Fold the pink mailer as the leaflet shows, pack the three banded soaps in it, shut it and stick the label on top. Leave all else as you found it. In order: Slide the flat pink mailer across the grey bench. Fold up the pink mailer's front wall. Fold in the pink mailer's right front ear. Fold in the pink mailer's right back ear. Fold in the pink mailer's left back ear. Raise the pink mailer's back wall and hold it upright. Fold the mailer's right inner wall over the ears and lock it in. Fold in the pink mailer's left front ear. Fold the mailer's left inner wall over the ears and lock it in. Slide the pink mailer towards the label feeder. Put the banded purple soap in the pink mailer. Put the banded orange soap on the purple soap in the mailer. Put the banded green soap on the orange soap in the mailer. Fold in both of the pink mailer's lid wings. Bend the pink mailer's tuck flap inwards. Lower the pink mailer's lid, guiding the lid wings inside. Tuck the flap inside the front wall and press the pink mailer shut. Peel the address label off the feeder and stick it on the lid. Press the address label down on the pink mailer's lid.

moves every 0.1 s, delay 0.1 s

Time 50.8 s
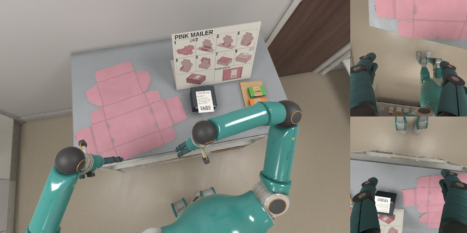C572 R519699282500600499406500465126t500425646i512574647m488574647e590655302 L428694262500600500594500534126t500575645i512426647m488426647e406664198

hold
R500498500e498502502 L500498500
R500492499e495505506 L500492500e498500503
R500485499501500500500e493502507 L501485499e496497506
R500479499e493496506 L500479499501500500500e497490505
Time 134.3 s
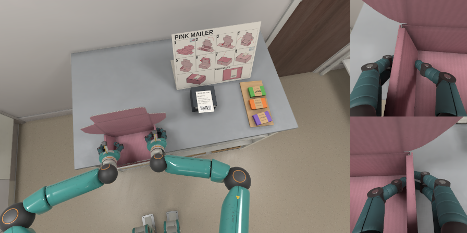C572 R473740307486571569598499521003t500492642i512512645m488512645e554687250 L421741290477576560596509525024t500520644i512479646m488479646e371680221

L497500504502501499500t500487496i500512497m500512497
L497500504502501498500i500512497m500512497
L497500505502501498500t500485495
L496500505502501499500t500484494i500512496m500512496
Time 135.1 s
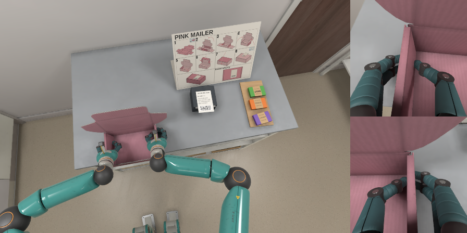C572 R474740307487571569598499520003t500492642i512513645m488512645e554687250 L420740292483574565597503522015t500517644i512485645m488485645e367680219

L495500505502501499500t500482492i500513496m500513496
L496500505502500499500t500482491i500513495m500513496e496497499
L496500505502500499500t500482491i500513495m500513496
L496499505502501499500t500482491i500513495m500514496
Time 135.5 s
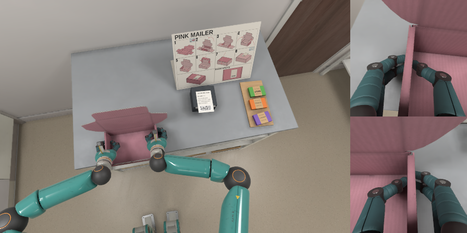C572 R474740307487571569598499520003t500492642i512513645m488512645e554687250 L419740293484573566598501522005t500512643i512490644m488489644e365680218

Lt500482491i500513495m500514495
Lt500481490i500514494m500515494
L498500503t500480489i500514494m500516494
Lt500479488i500515493m500516493
hold
Lt500478488i500516493m500517493
L498501503t500483492i500512496m500512496
L497503503t500488495i500508498m500509498
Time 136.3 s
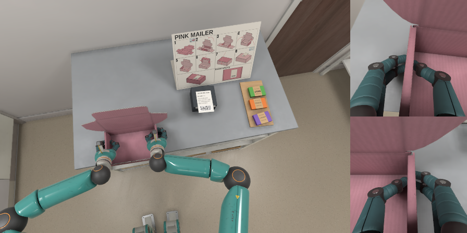C572 R474740307487571569598499519004t500492642i512513646m488512645e554687250 L418740293485573567598501521003t500511643i512491644m488490644e365679218

L497506504503501500500t500491496i500505498m500506498
L498509504t500493497i500504498m500504499
L498512504503500500500t500494498i500502499m500503499
L497515504t500496499m500502500
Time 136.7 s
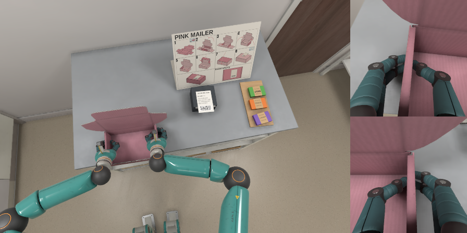C572 R474740307488571569598498519004t500492642i512513646m488512645e553687250 L418741294485572568598501521005t500511643i512490645m488489645e365680218

L497517503503500500500t500497499i500502499
L496519504t500498500i500502500
L496519503t500499500m500503499
Li500502500
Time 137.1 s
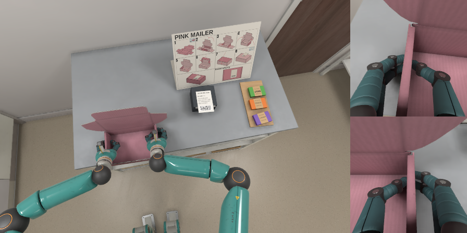C572 R474740307488571569598499519004t500492642i512513646m488512645e553687250 L419742294485572568598500521006t500511643i512488645m488487646e366681218

Lm500503499
hold
Lm500503499
Lt500499500i500502499
hold
L495516503t500492497i500508497m500509497
Lt500483491i500515493m500516493
L495514503t500482490i500516493m500517492
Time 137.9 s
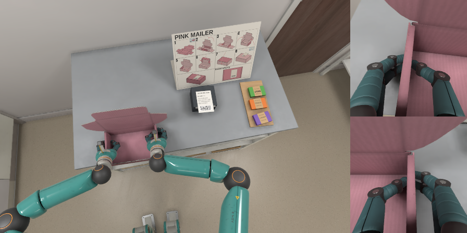C572 R474740307488571569598498519004t500492642i512513646m488512645e553687250 L419742294485573567598500521005t500510644i512488646m488487646e366681218

L496512503t500485492i500514494m500515494
L496510503t500493497i500507498m500507498
L496508503t500501500i500499500m500499500
L496506503t500502500i500498500m500498500
L496505503t500501500i500500499m500500499
